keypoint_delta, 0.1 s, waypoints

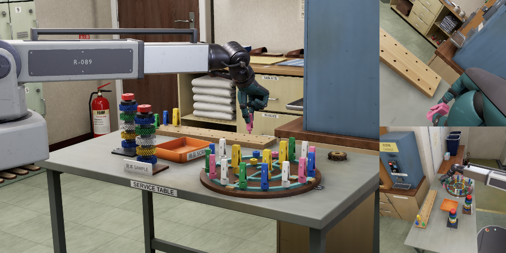R 166 421 1787, 0 100 0, 55 0 83, 0, tips 14 36 121, 16 62 122, 7 32 70, -8 29 64, -17 31 56. Base. Camera 542, -1 24 97, 100 3 0

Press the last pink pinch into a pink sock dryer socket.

R562517431497500500502500507t501511496i501489497m500500500r500500499l500500501 B500500500
